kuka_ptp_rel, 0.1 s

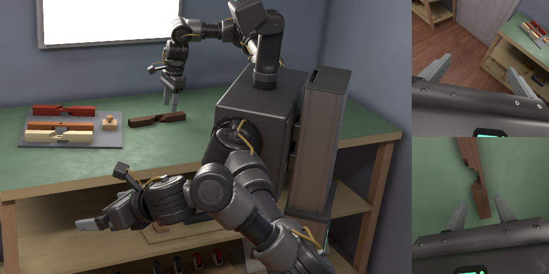R joints 110 67 -111 96 -82 9 -106, 480 -509 64, 5 5 -100, 71 -70 0, 54. L joints 106 132 -61 130 -65 36 -85, 254 539 271, 81 -32 -50, -32 -94 10, 110. Torso joints 624. Base. Camera -223 1559 983, 23 -87 -43, -95 -29 8

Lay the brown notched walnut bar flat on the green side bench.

R: PTP_REL {A1 -0.10, A2 -0.01, A3 0.03, A4 0.08, A5 -0.02, A6 -0.19, A7 0.17}
